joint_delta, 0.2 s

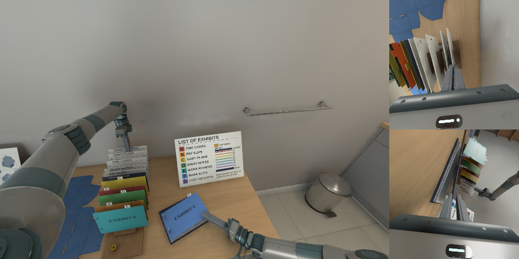R joints 49 19 -117 73 -125 -37 -102, 500 117 60, 21 97 -13, -15 16 98, 13. L joints 67 51 -67 40 80 -91 -73, 626 640 209, -15 -9 -98, 85 50 -18, 3. Torso joints 912. Base. Camera 139 34 852, 75 29 -59, 36 -93 0

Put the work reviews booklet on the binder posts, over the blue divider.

R520502480508518532552500 L541541484577512477540497 B500500500
